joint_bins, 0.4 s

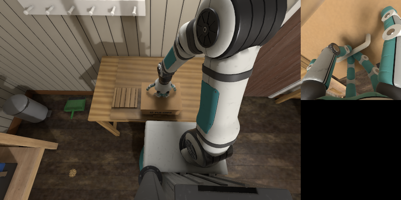R joints -21 21 135 2 23 -162, 401 133 153, 1 1 -100, -100 -3 -1, 6, tips 0 -11 146, 89 -29 145, 7 9 146, -6 9 146, -89 -29 145. Torso joints 759. Base. Camera 2 190 903, 42 2 -91, 4 -100 0

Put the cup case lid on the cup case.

128 128 128 128 128 128 16 128 114 136 128 128 128 133 138 134 123 139 134 128 128 128 128 128 128 128
